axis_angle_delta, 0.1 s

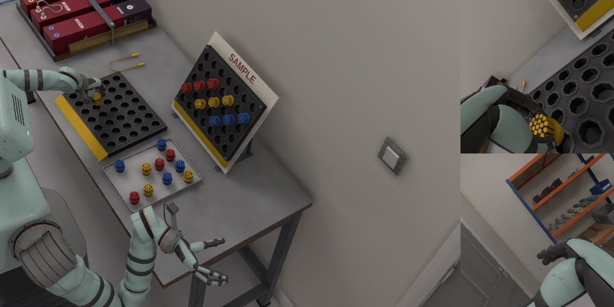R 387 -422 1234, 89 -45 -8, -46 -89 0, 81, tips 13 -10 103, 18 89 104, 3 90 105. L 452 505 880, 9 5 -99, -91 -41 -10, 22, tips 13 -21 104, 20 -55 105, 5 -56 105. Base. Camera -73 -952 2491, 40 49 -78, 85 -52 11

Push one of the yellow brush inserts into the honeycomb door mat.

right position: 0.0 0.0 0.0
left position: 0.1 1.0 -1.5; rotation: -0.55 0.68 0.48 4.1; gripper: 0.7; thumb: 0.2 -1.6 -0.4; index: -0.1 0.9 -0.3; middle: 0.0 0.7 -0.2
base: 0.0 0.0 0.0
